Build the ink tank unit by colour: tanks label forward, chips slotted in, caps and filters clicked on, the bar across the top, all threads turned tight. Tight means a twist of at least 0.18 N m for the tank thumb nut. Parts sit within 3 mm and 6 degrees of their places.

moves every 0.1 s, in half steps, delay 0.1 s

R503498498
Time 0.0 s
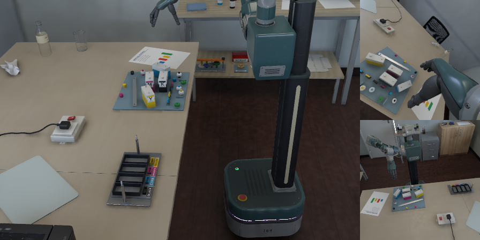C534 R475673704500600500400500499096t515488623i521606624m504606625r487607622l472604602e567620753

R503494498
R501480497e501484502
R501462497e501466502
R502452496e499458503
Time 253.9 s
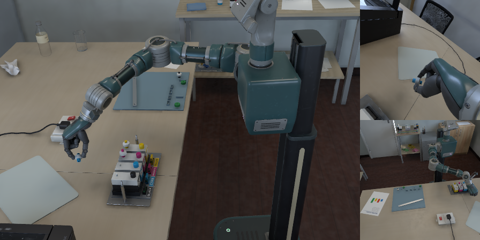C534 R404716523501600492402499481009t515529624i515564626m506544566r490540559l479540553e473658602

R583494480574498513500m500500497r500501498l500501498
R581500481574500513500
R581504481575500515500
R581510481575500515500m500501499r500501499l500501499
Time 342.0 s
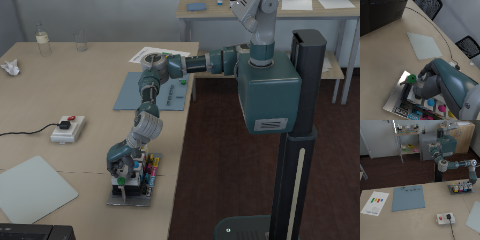C534 R439724500499600501401499511015t515524624i515566625m506543574r490540566l479539559e470669580

R490500462i500502500
R484500461t507504500
R497500463t511509500e503494468
R522500469t512515500
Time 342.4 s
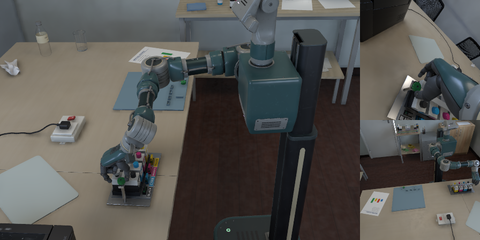C534 R436724494500600502401500511028t507513624i515569625m506544574r490540566l479539560e471670574

R541500488t507513499
R548498507t500502500
R537498525t497498500
R522500534
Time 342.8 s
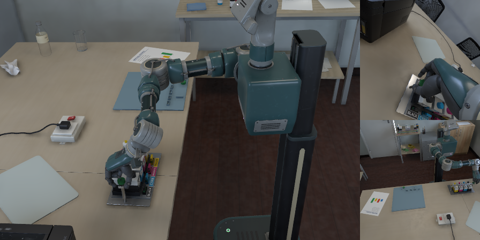C534 R442724491499600502401499511013t519528624i515569625m506544574r490540566l479539560e471669571

R516500537t498498500i499499500
R521500541i498494499
R511500535i499488499
R483500526i500487498
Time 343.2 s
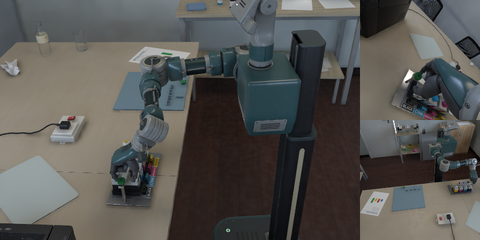C534 R446724499499600501401499511020t515525624i514576626m506543574r490540566l479539560e470670580

R459500509i501493499e500494512
R454502492i501500500e500494493
R467500475i500502501e501494477
R483500466
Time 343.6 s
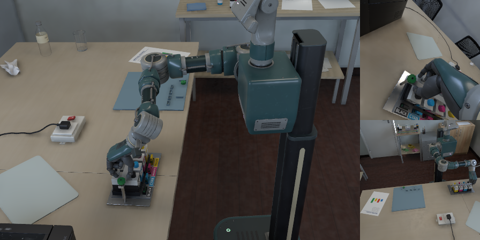C534 R439724500499600501401499511015t515525624i515567625m506543574r490540566l479539560e470669580

R490498462
R484498461t507503500
R496500461t511508500
R520500470t512514500
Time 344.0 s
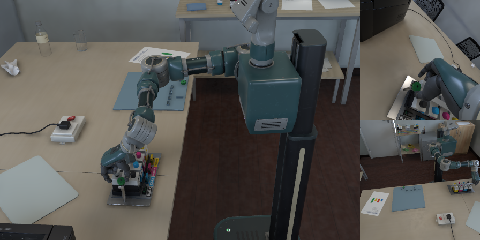C534 R436724493500600502401500511028t511513625i515569626m506543574r490540566l479539560e471669572

R541500488t506513499
R551498508t500502500
R539498524t497498500
R521500532
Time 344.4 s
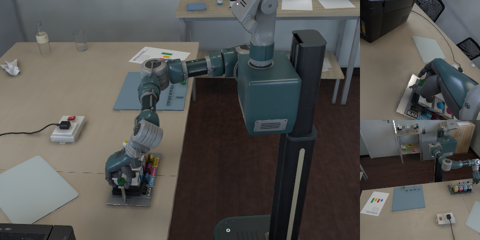C534 R442724491499600501401499511013t519528624i515569626m506543574r490540566l479539560e471670571

R515502538t498498500e497496532
R522502543
R512500537i499489498
R483500526i500487498
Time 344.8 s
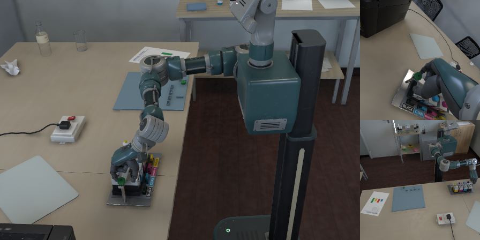C534 R445724498498600501401498511021t516525624i514578627m506543574r490540566l479539560e470669578

R467500514i500493499
R480500505i501500500
Ri500502500
hold
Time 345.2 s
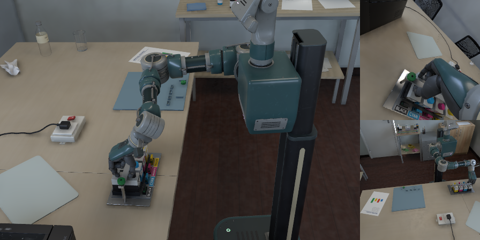C534 R441724502499600501401499511016t515524624i515567625m506543574r490540566l479539560e470669582

hold
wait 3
R501500497
hold
hold
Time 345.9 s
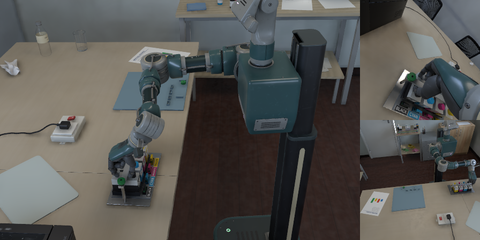C534 R441724501499600501401499511017t515524624i515568625m506544574r490540566l479539560e470669582

hold
R488500491
R473500481
R476500470
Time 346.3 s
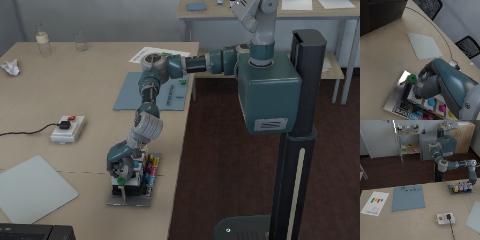C534 R438724500499600501401499511017t515524624i515568625m506544574r490540566l479539560e470669580

R486500464
R487500461
R485500462498500501500t508506500e502494464
R504500468t510512500
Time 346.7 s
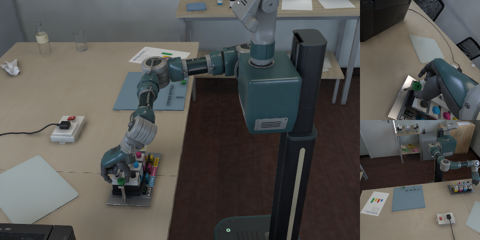C534 R436724494500600502401500511027t509514625i515568625m506544574r490540566l479539560e471670574

R531500478t507514499
R550500495t502506499
R546498515t498499500
R529498530
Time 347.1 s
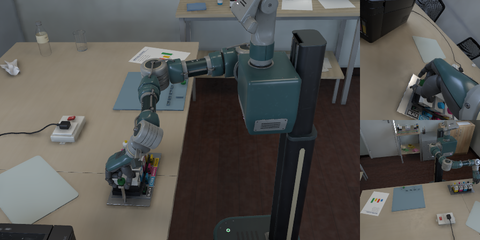C534 R443724491499600501401499511014t517527624i515568625m506544574r490540566l479539560e471669572

R517500534
R518502540i499497500
R520500544
R501500534i499486499
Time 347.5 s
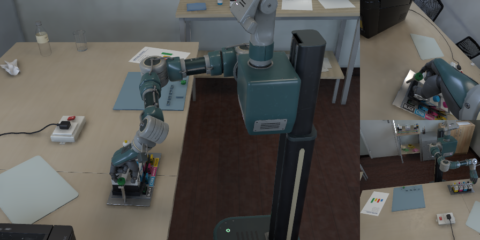C534 R446724498499600501401499511021t516525625i514578626m506544574r490540566l479539560e470670579

R472500520i500486499e499494519
R454502501i500496499
R457500485i500501500
R474500471i500503500
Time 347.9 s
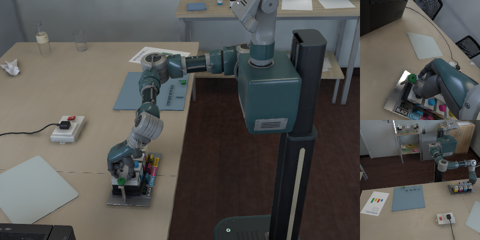C534 R439724500499600501401499511015t515525625i515566625m506543574r490540566l479539560e470669581

R486498464
R487498461
R485500462t508506499i500501500
R504500468t510511499
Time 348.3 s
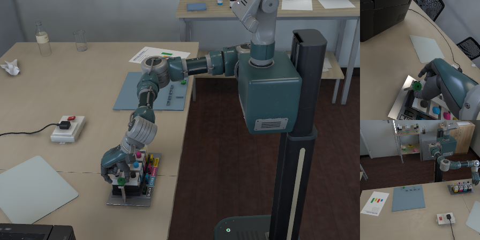C534 R436724493500600501401500510026t512515625i515569625m506544574r490540566l479539560e471670573

R531500478t507513498
R550500495t502506499e500496500
R546498513t499500500
R530498529t497498501
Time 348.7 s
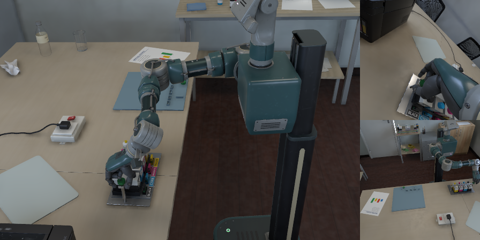C534 R443724491499600501401499511014t518527624i515569625m506544574r490540566l479539560e471669572

R517500534
R517502541
R519500542t499499500i498491499
R501500534i499486499
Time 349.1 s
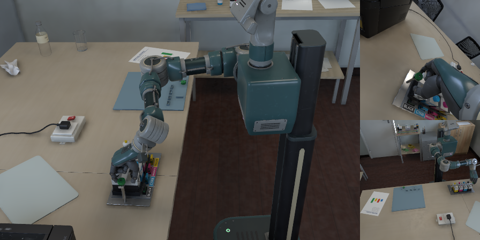C534 R446724498499600501401499511021t515525624i514578626m506544574r490540566l479539560e470669579

R472500520i501486498
R455500502i500496499
R457500485i500501500
R473500469i500503501e501498469
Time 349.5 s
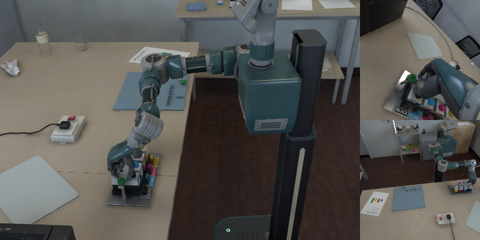C534 R440724500499600501401499511015t515524624i515566625m506543574r490540566l479539560e470670581

R486500464i500503501e502496467
R487500461t504502500
R487500461t509506500e504514468
R506500467t511511500
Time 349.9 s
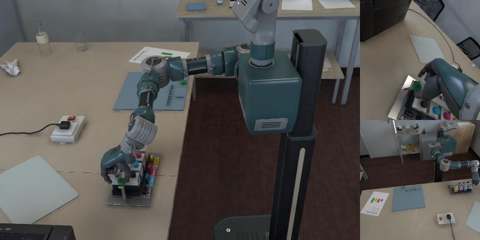C534 R436724494500600501401500510027t509514625i515569626m506544574r490540566l479539560e471669575

R531502478t507514499
R548500496t502505500
R545498514t498500500
R530498529t497497500
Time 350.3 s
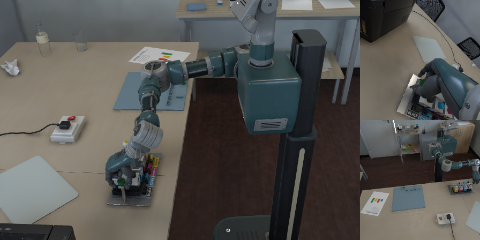C534 R442725490499600501401499511014t518527624i515569626m506544574r490540566l479539560e471671571

R517498534
R517500538i499496499
R520500539i499490498
R502500531i499486498e498494529
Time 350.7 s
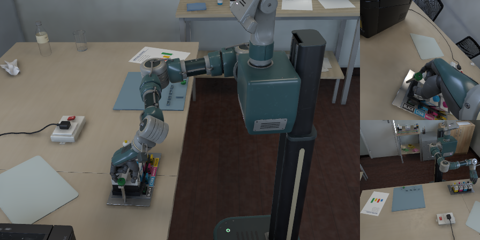C534 R446724498499600501401499511021t515524624i515578626m506544574r490540566l479539560e470672579

R475500521i500486498
R472500511i500496499
R487500505i500501500
Ri500503501
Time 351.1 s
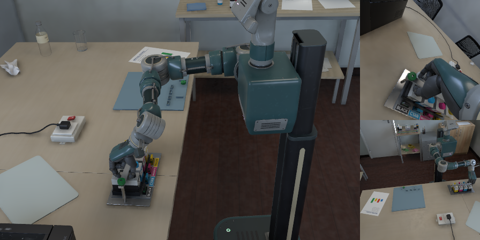C534 R442724502499600501401499511016t515524624i515567624m506543574r490540566l479539560e470671582

Ri500503501
R500500496
R484500488
R472500479
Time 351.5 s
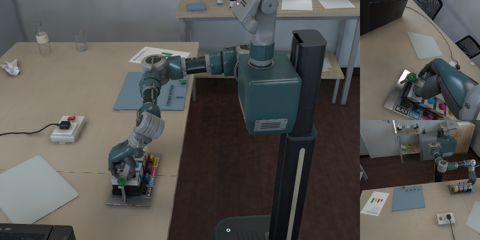C534 R441724501499600501401499511017t515524624i515569625m506544574r490540566l479539560e470671582

R476498470
R486498464
R487498461
R484500461t508507500
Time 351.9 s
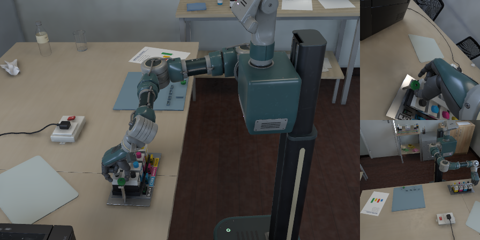C534 R437724496500600502401500511025t508517624i515569625m506544574r490540566l479539560e470671576

R503500466t510512500
R531500478t506514499e502498480
R549500497t501505499e500498500
R546498515t498499500e498498513
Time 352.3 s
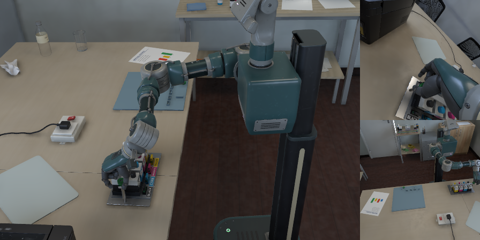C534 R441724490499600501401499511014t518528624i515569625m506544574r490540566l479539560e471671570

R530500529
R517500534t498497500
R517502538
R520500539i498492499
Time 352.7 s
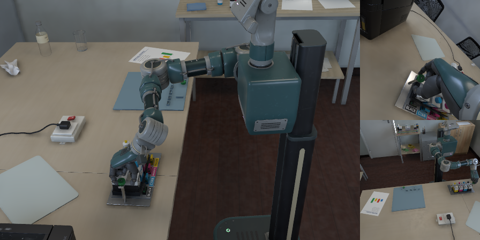C534 R444724495499600501401498511022t515524624i516580626m506544574r490540566l479539560e470671577

R500500532i499486498
R471500521i501486498
R455500502i500494499
R459500484i500501500
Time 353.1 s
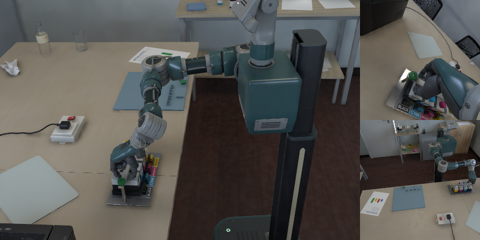C534 R440724501499600501401499511015t515524624i515566625m506543574r490540566l479539560e470672581

R474500471i500503501
R486500464e502496467
R487500461t504503500e502496464
R485500462t509507500e503500466
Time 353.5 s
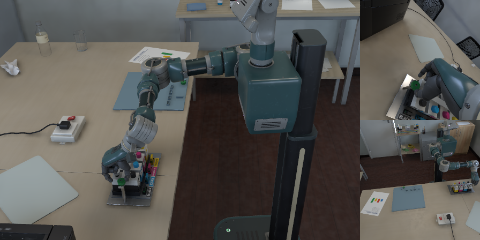C534 R437724496500600501401500511025t508517624i515569626m506543574r490540566l479539560e471671576

R504500468t510512500e503498468
R531500478t506513499
R550500495t501504500
R545498514t498499500
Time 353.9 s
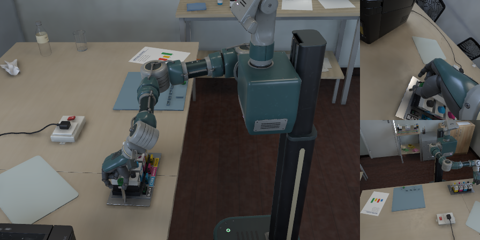C534 R439725489499600501401499511015t518527624i515569626m506543574r490540566l479539560e471671570

R530498529
R517500534t498498500
R517502538
R519500542i498492499
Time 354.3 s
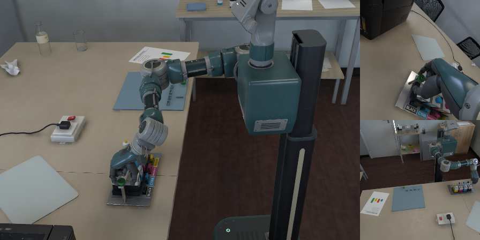C534 R444724494499600501401498510021t515525624i517578627m506544574r490540566l479539560e470672574

R501500534i499486498
R476500523i500486498
R472500511i500495499
Ri500501500
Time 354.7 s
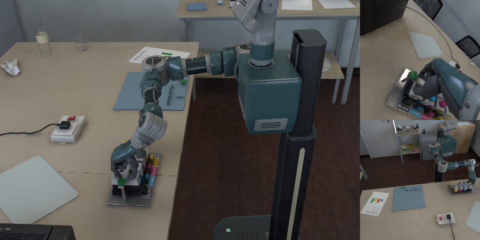C534 R443724501499600501401499511016t515524624i515567625m506543574r490540566l479539560e470672581

Ri500503501
R502500499
R499500498i500501500
R485500490e500492491
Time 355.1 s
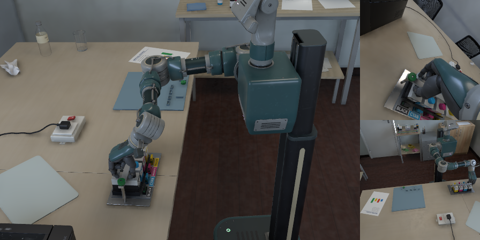C534 R442725501499600501401499511017t515524624i515569626m506543574r490540566l479539560e470672582

R473500481
R476500470
R486500464
R485498462
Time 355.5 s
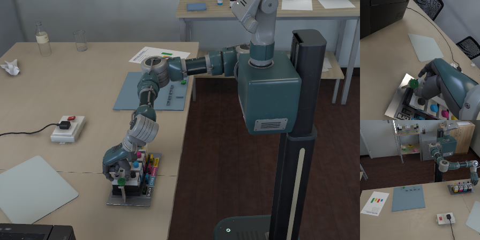C534 R437725497500600502401500511022t508519624i515569625m506544574r490540566l479539560e470671576

R485500462t508507500
R504500468t510512499
R528500477t507514498
R532498487t501505499
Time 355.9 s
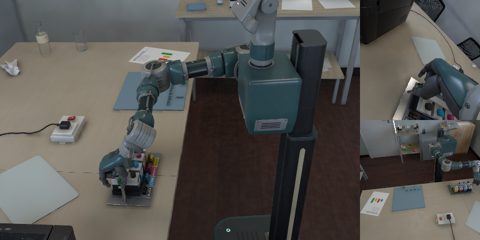C534 R437725490500600501401500511017t517524624i515569625m506544574r490540566l479539560e471671571

R516498496t498499500
Rt497497501
hold
R504500500
R519500510
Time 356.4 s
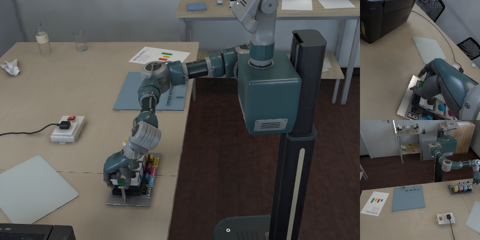C534 R439725489499600501401499511017t515524624i515569625m506544574r490540566l479539560e471672570

R534500520
R529500530e496496530
R517500534
R517500541
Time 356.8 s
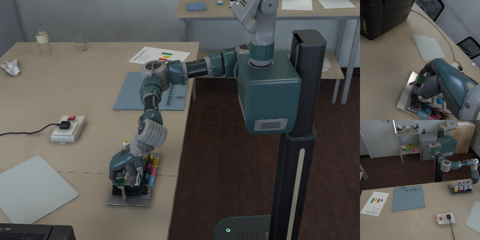C534 R444725493499600500401499510020t515524624i517574626m506544574r490540566l479539560e470671575

R521500541i499491499
R500500532i499486499
R475500521i500486499
R472500511i500496500
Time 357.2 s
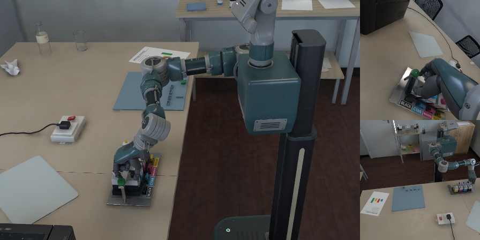C534 R445725500499600501401499511018t515524625i515571626m506543574r490540566l479539560e470672580

Ri500501500
Ri500503500
R502500499
R502496499t500498500i500503500
